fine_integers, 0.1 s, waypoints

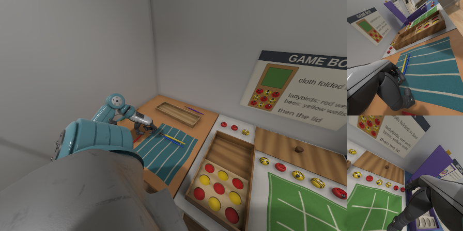R 571 -101 207, 0 0 -100, 100 0 0, 96, tips 15 -12 123, 21 106 124, 4 106 125. L 227 503 51, 1 -5 -100, -92 40 -3, 13, tips 17 -27 106, 18 -66 108, 6 -44 74. Base. Head 60 38. Camera 140 75 505, 39 68 -62, 86 -50 0
57143,-10079,20670,-22177,-22209,-42,9600,1502,-1200,12308,2122,10562,12425,404,10632,12533,22746,50271,5131,17089,-26060,736,1254,1703,-2728,10649,1765,-6598,10809,634,-4365,7387,0,0,0,10440,6696

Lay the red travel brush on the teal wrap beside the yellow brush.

57136,-10076,20673,-22207,-22221,7,9600,1500,-1198,12309,2123,10560,12426,403,10630,12534,18616,51926,5011,13039,-28694,1353,1338,1696,-2731,10639,1766,-6597,10803,635,-4358,7309,30,-4,-6,10421,6698
